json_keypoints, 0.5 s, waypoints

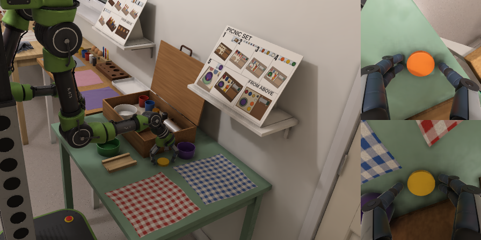R 525 -209 18, 0 0 -100, -94 34 0, 72, tips 0 -45 145, 12 44 147, -12 44 147. L 286 295 17, 0 0 -100, 71 71 0, 72, tips 0 45 146, 12 -44 147, -12 -44 147. Base. Camera -219 -1369 1027, 50 71 -49, 84 -53 9
{"right": {"points": [525.0, -209.5, 137.5, 568.0, -224.7, 17.4, 481.2, -193.3, 17.7], "thumb": [0.0, -45.5, 145.3], "index": [11.5, 44.0, 146.8], "middle": [-11.5, 44.0, 147.0]}, "left": {"points": [285.9, 294.7, 136.8, 318.4, 327.6, 16.8, 253.2, 262.5, 16.7], "thumb": [0.0, 45.2, 145.8], "index": [11.5, -44.3, 146.7], "middle": [-11.5, -44.0, 146.5]}, "base": [0.0, 0.0, 0.000]}

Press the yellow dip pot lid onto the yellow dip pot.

{"right": {"points": [524.9, -209.4, 137.5, 562.0, -222.5, 17.4, 487.1, -195.3, 17.7], "thumb": [0.0, -38.3, 145.3], "index": [11.5, 37.0, 146.8], "middle": [-11.5, 37.5, 147.0]}, "left": {"points": [285.7, 294.8, 136.3, 314.0, 323.5, 16.4, 257.4, 266.9, 16.3], "thumb": [0.0, 38.6, 145.8], "index": [11.5, -37.8, 146.6], "middle": [-11.5, -37.2, 146.5]}, "base": [-0.1, 0.1, 0.000]}
